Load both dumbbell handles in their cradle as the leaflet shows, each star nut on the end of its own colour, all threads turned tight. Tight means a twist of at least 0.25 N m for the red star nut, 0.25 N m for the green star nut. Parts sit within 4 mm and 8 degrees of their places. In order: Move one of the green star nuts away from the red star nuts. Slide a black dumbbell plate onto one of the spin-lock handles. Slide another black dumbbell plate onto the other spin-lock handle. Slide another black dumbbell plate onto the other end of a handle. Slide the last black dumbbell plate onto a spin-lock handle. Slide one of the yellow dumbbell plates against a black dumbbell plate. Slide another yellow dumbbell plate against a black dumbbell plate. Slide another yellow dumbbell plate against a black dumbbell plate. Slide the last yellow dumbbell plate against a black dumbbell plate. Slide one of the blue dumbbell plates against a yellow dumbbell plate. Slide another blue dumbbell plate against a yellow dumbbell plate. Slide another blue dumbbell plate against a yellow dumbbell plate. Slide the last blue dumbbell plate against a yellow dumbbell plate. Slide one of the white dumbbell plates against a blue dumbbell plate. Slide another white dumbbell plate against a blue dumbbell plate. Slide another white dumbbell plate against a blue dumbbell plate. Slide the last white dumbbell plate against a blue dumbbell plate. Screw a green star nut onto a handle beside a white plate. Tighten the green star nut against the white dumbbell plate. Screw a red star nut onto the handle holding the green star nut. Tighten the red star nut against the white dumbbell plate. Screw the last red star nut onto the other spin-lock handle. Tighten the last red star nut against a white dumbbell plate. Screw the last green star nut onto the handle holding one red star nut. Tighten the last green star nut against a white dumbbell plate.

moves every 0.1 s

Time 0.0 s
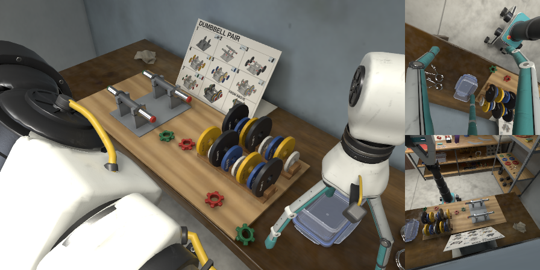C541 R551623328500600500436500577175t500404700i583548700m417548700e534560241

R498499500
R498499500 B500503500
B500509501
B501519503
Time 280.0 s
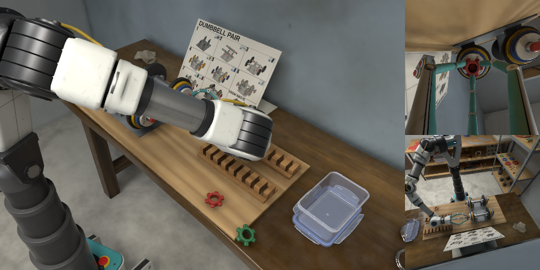C541 R487675498430517569445425463040t500474699i523513699m477514700e518608376

R490499508466509534500e503493512
R496499503453512548500e505488512
R497499501446514554500
R498499500444514557500t500499500
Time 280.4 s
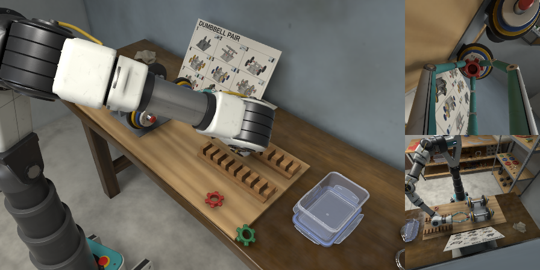C541 R486675499430517570488401512041t500473699i523513699m477515700e519605380

R498499500443514558500
R498499499443514558500m499498500
R498499500443514558500e503487513
R498498500443514558500
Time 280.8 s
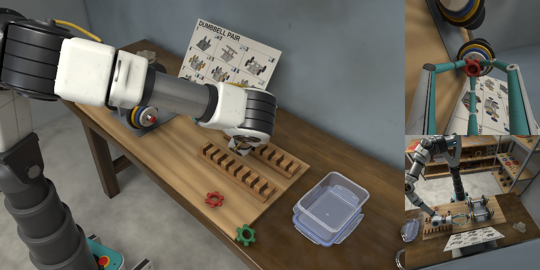C541 R485675499430517569547438563042t500472699i524513699m477514700e520601383

R498498500443515558500t500501500
R498499500443515558500m500498500
R499499500443514558500m500498500e501487514
R498499500443514558500i499501500m500498500
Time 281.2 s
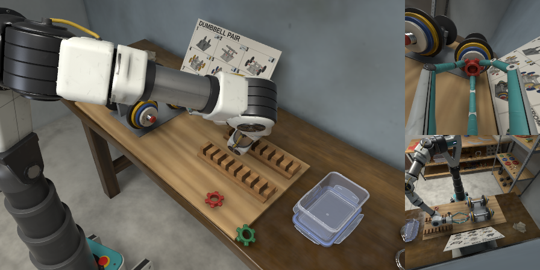C541 R485675499430517570571521567041t500473700i524513700m477514700e521597386

R499499500444514556500
R499499499454512546500
R500498498465509535500t500498500i500502500m498499499e501492510
R505499492479505521500
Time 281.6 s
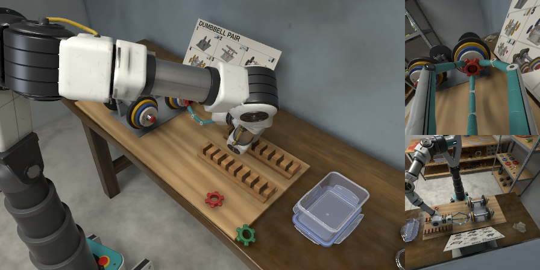C541 R485675499430517569552578533043t500472700i525513700m476513699e522593390

R511498487492502508500t500501500i498502500m500499500
R511499487513497486500i496500500m502499500
R507498491533492466500t500509498i488494497m511495498
R502499496547488452500t500499500i500499500m501501500e498512490
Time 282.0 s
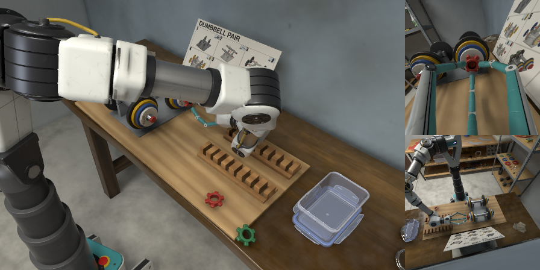C541 R489676496430518570562564546029t500477698i517511698m482510698e522592388

R500498499554486445500t500498501e497513491
R499499500556485443500t500496501
R499498500557485442500
R499499499557485442500i501500500
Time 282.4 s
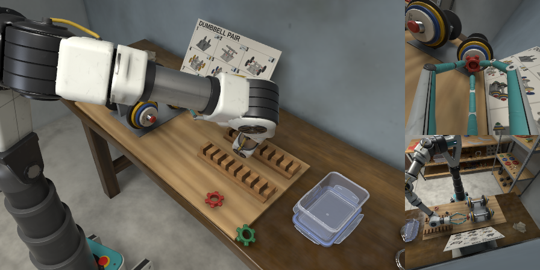C541 R489675496430517569567484572040t500473700i523513700m477513699e522596384

R499498499557486442500
R499499499557486442500e496514491
R498498500557486442500
R498498500557485442500
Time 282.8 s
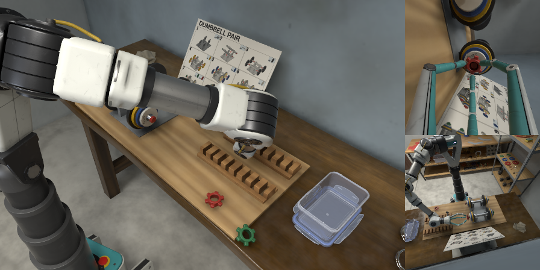C541 R489676496430517569524414545040t500473700i523513700m477513699e521600380

R498498500557485442500
R499499499557485442500
R499499499556486444500e494513494
R499499499547489453500
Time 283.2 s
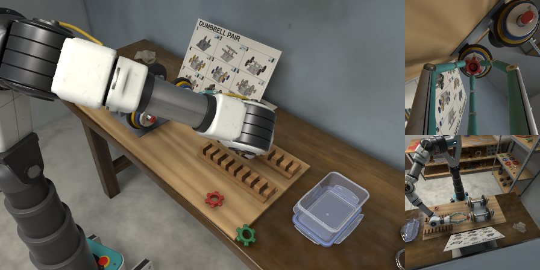C541 R489676496430517569463408485040t500473700i523513700m477513699e519605378

R498498501535492465500
R492498507521495479500
R486499512507498492500
R486498512487503513500
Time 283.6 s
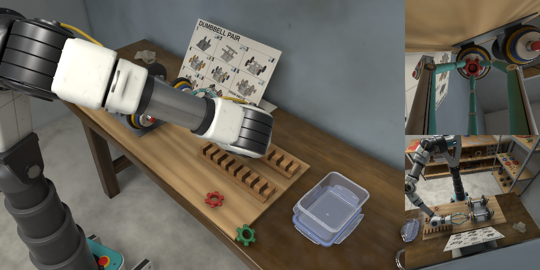C541 R487675498430517569446424464041t500473700i523513700m477513699e518607377

R491498508467508533500
R495499503453512548500
R497499501446514555500e505487511
R497499500444514557500m499499501
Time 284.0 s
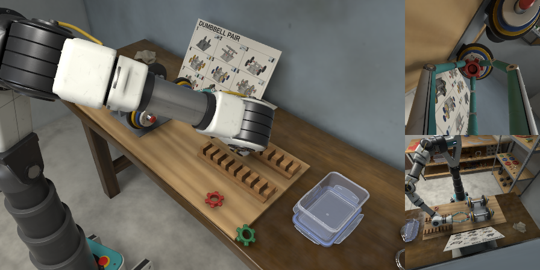C541 R485675500430517569488401512041t500473700i524513700m477514699e519605380

R498498500443514557500
R498498500443514558500m499498500
R498498500443514558500
R498499500443515558500e503487514
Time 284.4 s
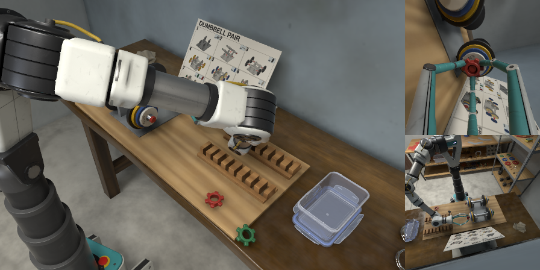C541 R485675500430517569547438563042t500473700i524513700m476514700e520600383

R498499500443515558500
R499499500442515558500m500498500
R498499500443514558500t500501500
R499499500443514558500i499501500e501487516
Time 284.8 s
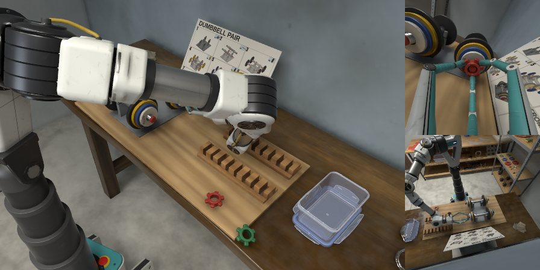C541 R485675500430517569571521567041t500473700i524513700m476514700e521596387

R499499499445514556500
R499498499454512547500
R499498499465509535500
R498499500479505521500
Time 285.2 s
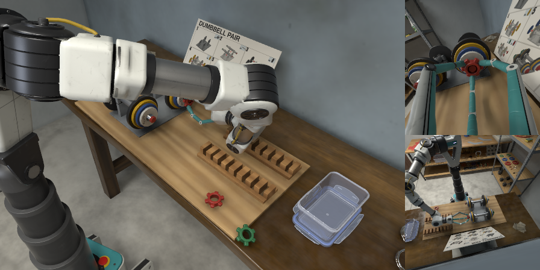C541 R485675500430517570552578533041t500473700i524513700m476513700e522592391

R498499500i498501500
Rm501498499
Rt500499500
hold
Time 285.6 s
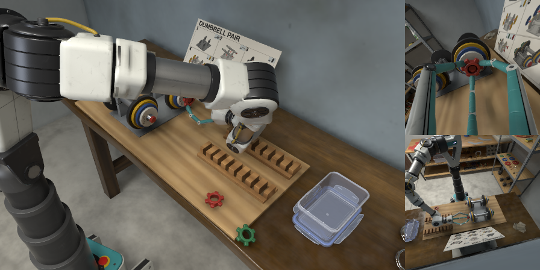C541 R485676500430517569548583528041t500472700i524513700m477513699e522592392

Rm500499500
R500498498t500499500i499502499m499500500
R505498492m499501500
R511498487503499497500t500501500i498502499m500500499
R511499487517496482500m501500500
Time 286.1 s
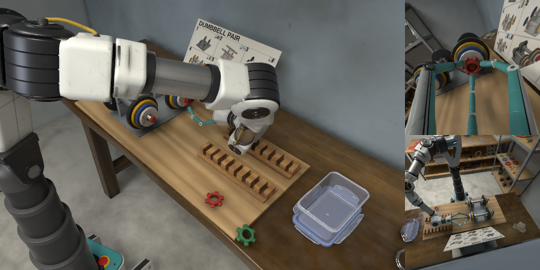C541 R487675498430517569549582529041t500472700i522515699m476513699e522592391

R507499491534491465500i500499501e500507490
R502499496547488452500i501498501e498510490
R500499498553486445500e498513491
R499498499556486443500
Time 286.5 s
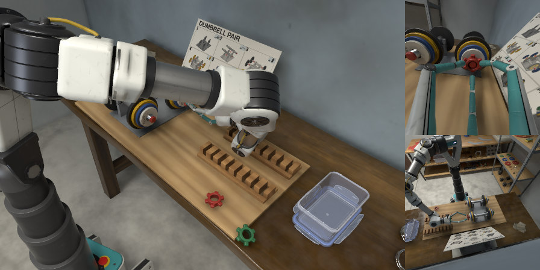C541 R488676497430518569571527565041t500473700i523514700m477513699e522594387

R499499499557486442500
R499499499557486442500
R499499499557485442500e496514491
R499498500557485442500
